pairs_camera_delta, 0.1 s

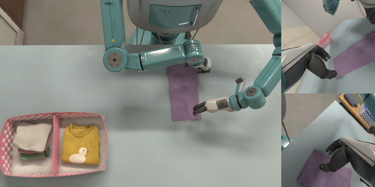R 231 -115 1246, -29 17 94, 95 19 26, 48, tips 15 15 124, 21 79 126, 4 79 126. L 260 67 1202, -33 27 90, 92 -12 37, 49, tips 15 -15 124, 21 -78 125, 4 -78 125. Base. Camera 2042, 0 -23 -97

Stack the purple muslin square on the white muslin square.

R: position x=-1 y=+0 z=+0 rotation rx=+0.0 ry=+0.0 rz=+0.3 grip=-1 thumb thumb_x=+0 thumb_y=+0 thumb_z=+0 index index_x=+0 index_y=+0 index_z=+0 middle middle_x=+0 middle_y=+0 middle_z=+0 | L: position x=+0 y=+0 z=+0 rotation rx=+0.0 ry=-0.1 rz=-0.2 grip=-1 thumb thumb_x=+0 thumb_y=+0 thumb_z=+0 index index_x=+0 index_y=+0 index_z=+0 middle middle_x=+0 middle_y=+0 middle_z=+0 | base forward=+0 left=+0 turn_left=+0.0
